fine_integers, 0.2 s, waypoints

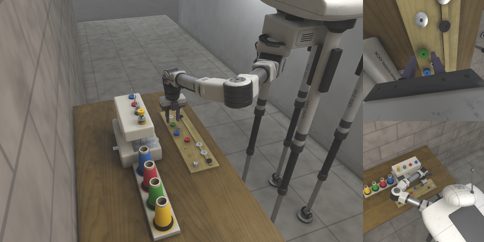R 642 -113 49, 1 0 -100, -100 0 -1, 37. Base. Camera 949 869 775, -27 -77 -58, -94 33 0
64218,-11304,4913,-22146,22252,-86,3712,0,0,0

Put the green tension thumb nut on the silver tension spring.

64260,-11344,3456,-22146,22271,-61,3711,24,16,1
